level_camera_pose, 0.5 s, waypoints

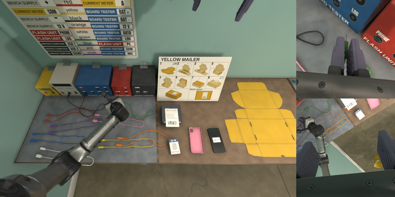R 172 180 355, 0 100 0, 90 0 -43, 94. L -232 736 388, -50 53 68, 81 0 59, 9. Base. Camera 823, 0 88 48, 100 0 0
R543545339500600500590500457094 L442684347450553568581500559009 B500500500

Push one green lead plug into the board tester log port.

L433685349491553584599500510000
